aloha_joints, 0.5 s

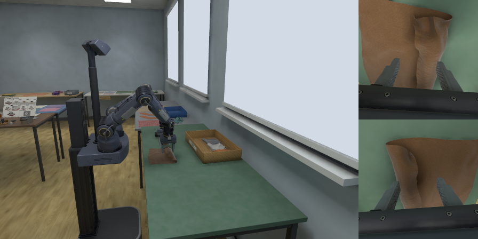R joints 9 45 19 104 -39 41 -55, 462 -123 74, 0 16 -99, -100 -3 0, 66. L joints 6 56 35 100 -57 48 -27, 457 20 74, 1 -16 -99, 100 3 1, 66. Torso joints 597. Base. Camera 260 -1587 688, 19 95 -25, 98 -19 0
[0.101, 0.979, 0.604, 1.746, -0.987, 0.846, -0.465, 0.60, 0.154, 0.791, 0.336, 1.808, -0.682, 0.714, -0.955, 0.60, 0.597, 0.000, 0.000, 0.000]

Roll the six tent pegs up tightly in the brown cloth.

[0.103, 0.882, 0.593, 1.912, -1.019, 0.847, -0.386, 0.51, 0.114, 0.678, 0.277, 1.982, -0.733, 0.668, -0.850, 0.52, 0.596, 0.000, 0.000, 0.000]
